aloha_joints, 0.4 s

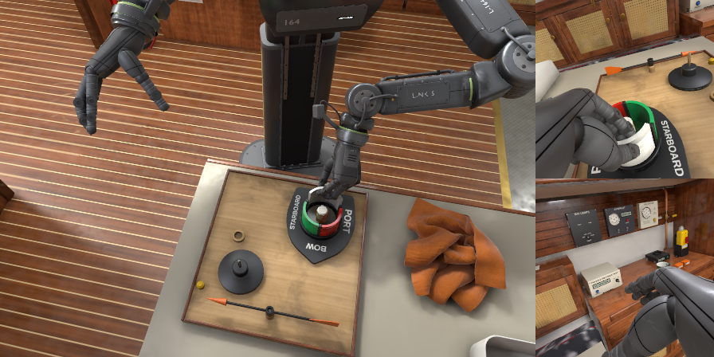R joints 8 120 9 134 -121 66 -33, 483 -347 412, 74 22 -63, 35 -93 10, 81, tips 13 -10 103, 18 89 104, 3 90 105, -11 90 102, -24 88 86. L joints 74 29 -101 122 23 -69 116, 445 -38 87, 4 -42 -91, -100 -1 -4, 0, tips 13 -31 104, 19 -44 105, 6 -45 105, -9 -35 47, -18 -35 42. Torso joints 742. Base. Camera 878 -192 842, -53 5 -85, 11 99 -1
[1.294, 0.510, -1.761, 2.127, 0.396, -1.201, 2.028, 0.01, 0.013, -0.031, 0.104, 0.019, -0.044, 0.105, 0.006, -0.045, 0.105, -0.009, -0.035, 0.047, -0.018, -0.035, 0.042, 0.141, 2.101, 0.160, 2.341, -2.111, 1.151, -0.577, 1.00, 0.013, -0.010, 0.103, 0.018, 0.089, 0.104, 0.003, 0.090, 0.105, -0.011, 0.090, 0.102, -0.024, 0.088, 0.086, 0.742, 0.000, 0.000, 0.000]

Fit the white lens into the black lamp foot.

[1.280, 0.486, -1.762, 2.105, 0.371, -1.230, 2.045, 0.00, 0.014, -0.046, 0.099, 0.017, -0.036, 0.102, 0.004, -0.039, 0.102, -0.009, -0.035, 0.047, -0.018, -0.035, 0.042, 0.141, 2.102, 0.160, 2.341, -2.111, 1.151, -0.576, 1.00, 0.013, -0.010, 0.103, 0.018, 0.089, 0.104, 0.003, 0.090, 0.105, -0.011, 0.090, 0.102, -0.024, 0.088, 0.086, 0.742, 0.000, 0.000, 0.000]
